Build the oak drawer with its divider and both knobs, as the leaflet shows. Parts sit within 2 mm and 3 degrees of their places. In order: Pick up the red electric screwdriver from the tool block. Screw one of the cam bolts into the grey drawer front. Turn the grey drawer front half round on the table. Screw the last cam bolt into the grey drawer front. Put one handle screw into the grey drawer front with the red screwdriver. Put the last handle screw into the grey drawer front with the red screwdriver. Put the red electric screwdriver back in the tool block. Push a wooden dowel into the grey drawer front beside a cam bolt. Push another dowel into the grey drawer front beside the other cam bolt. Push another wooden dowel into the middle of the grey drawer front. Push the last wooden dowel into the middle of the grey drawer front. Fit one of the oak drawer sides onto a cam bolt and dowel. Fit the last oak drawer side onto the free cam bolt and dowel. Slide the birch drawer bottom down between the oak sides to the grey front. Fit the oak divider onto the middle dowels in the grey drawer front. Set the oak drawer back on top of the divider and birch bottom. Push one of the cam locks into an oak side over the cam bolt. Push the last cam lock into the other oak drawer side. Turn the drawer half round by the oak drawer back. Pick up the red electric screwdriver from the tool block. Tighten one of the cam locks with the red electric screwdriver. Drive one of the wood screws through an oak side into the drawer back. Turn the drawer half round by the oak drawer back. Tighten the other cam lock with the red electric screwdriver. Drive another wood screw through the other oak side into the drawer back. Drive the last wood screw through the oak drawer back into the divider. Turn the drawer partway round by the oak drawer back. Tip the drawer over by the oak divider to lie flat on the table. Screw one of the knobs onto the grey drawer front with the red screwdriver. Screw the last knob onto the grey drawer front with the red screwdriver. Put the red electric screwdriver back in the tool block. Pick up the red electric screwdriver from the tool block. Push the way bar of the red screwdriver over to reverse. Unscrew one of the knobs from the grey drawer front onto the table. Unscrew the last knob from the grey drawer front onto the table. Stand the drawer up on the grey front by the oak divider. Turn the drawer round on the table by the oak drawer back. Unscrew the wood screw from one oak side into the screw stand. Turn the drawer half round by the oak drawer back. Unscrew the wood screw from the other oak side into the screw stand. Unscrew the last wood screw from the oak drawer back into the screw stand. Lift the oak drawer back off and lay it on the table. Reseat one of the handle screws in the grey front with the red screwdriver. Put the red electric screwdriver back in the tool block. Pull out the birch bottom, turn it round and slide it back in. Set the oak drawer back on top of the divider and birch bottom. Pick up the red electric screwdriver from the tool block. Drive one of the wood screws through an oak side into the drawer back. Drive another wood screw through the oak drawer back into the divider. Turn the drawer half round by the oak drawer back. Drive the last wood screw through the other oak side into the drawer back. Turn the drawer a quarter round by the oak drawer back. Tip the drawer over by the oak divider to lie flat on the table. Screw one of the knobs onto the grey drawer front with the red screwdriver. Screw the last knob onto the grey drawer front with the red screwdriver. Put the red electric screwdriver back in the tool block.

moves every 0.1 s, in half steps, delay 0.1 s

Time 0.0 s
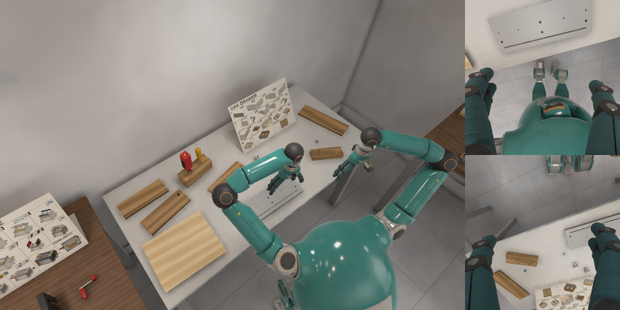C554 R622772425501600500406501466126t500425646i512574647m488574647e693733411 L551778413500600500595500533126t500575645i512426647m488426647e487737378

hold
R500494500e501488488 L500494500e498506510
R500480498e500460465 L500480498e496512524
R501464496502500500500e496434446 L500462498502500500500e499504529
R501450496e491424440 L500450498e504494528
